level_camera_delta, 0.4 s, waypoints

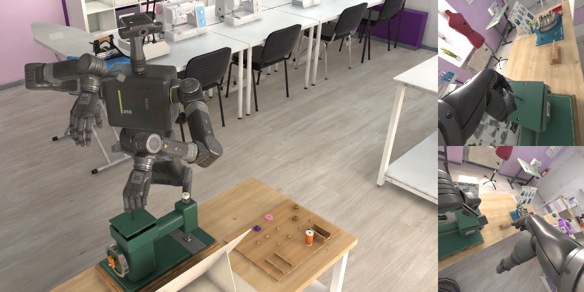R -420 744 1295, 0 100 0, -17 0 -99, 96, tips 15 -12 123, 21 106 124, 4 106 125, -13 107 122, -28 104 102. L -286 944 1145, -7 100 -4, 21 5 98, 0, tips 17 -38 106, 19 -53 108, 7 -45 62, -10 -43 56, -22 -42 51. Base. Camera 1280, 0 52 85, 100 1 0

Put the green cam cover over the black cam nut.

R500500500t500500500 L500505500500500500501t503482489i504516488m500501501r500500500l501501501 B500500500
